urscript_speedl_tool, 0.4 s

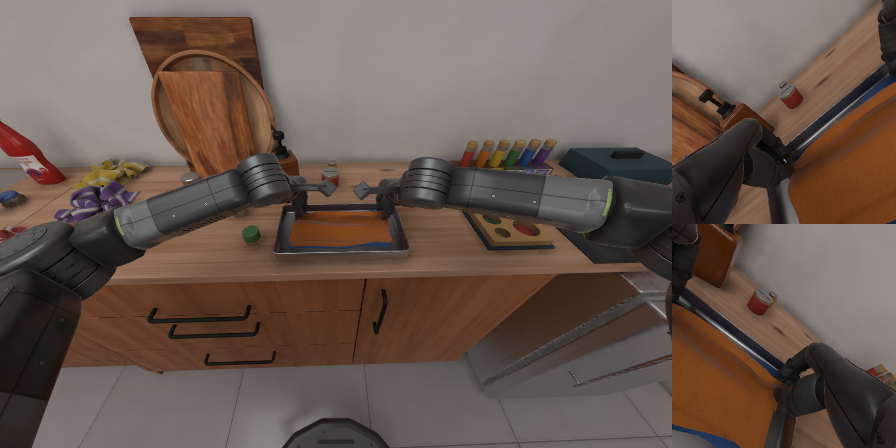R 123 378 444, -1 99 16, -7 -16 98, 0, tips 16 38 123, 23 52 125, 6 53 125, -10 43 56, -22 42 51. L -92 375 451, 1 99 17, -8 17 -98, 0, tips 14 -38 125, 22 -50 125, 4 -47 126, -10 -43 56, -22 -42 51. Base. Head 0 36. Camera 414, 0 68 73, 100 0 0

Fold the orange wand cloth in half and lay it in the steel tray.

speedl(in_tool([0.000, 0.001, -0.001, -0.06, 0.00, 0.00]), a=5) # right
rq_move(255) # right
set_thumb([0.000, -0.012, 0.006]) # right
set_index([0.002, 0.007, 0.003]) # right
set_middle([0.001, 0.006, 0.001]) # right
set_ring([0.000, -0.001, 0.003]) # right
set_little([0.000, 0.000, 0.000]) # right
speedl(in_tool([-0.001, -0.001, 0.000, 0.05, 0.01, 0.00]), a=5) # left
rq_move(254) # left
set_thumb([0.000, 0.011, 0.004]) # left
set_index([0.003, -0.009, 0.004]) # left
set_middle([0.000, -0.010, 0.003]) # left
set_ring([0.000, 0.000, 0.003]) # left
set_little([0.000, 0.000, 0.000]) # left
set_base([0.000, 0.000, 0.000])
set_head([0.00, 0.00])
